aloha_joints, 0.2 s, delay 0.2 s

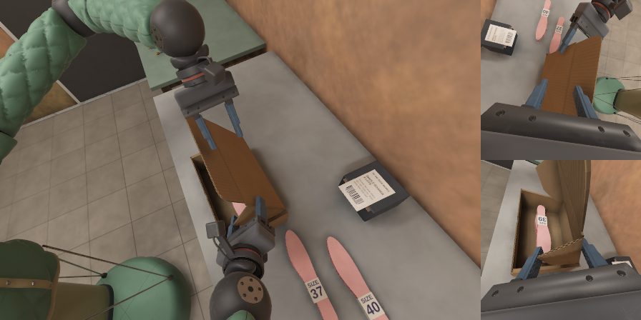R joints 124 28 -135 116 -140 -7 24, 715 79 165, 17 82 -54, 82 19 55, 70. L joints 106 60 -91 115 -68 70 -23, 708 207 285, 14 -48 -87, -98 -22 -3, 50. Torso joints 560. Base. Camera 731 -95 658, -1 54 -84, 97 -20 -13
[1.855, 1.046, -1.592, 2.006, -1.184, 1.214, -0.403, 0.46, 2.163, 0.483, -2.357, 2.017, -2.442, -0.130, 0.415, 0.63, 0.560, 0.000, 0.000, 0.000]

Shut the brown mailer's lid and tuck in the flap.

[1.847, 1.058, -1.593, 2.041, -1.199, 1.200, -0.381, 0.46, 2.163, 0.483, -2.358, 2.018, -2.442, -0.130, 0.415, 0.59, 0.559, 0.000, 0.000, 0.000]
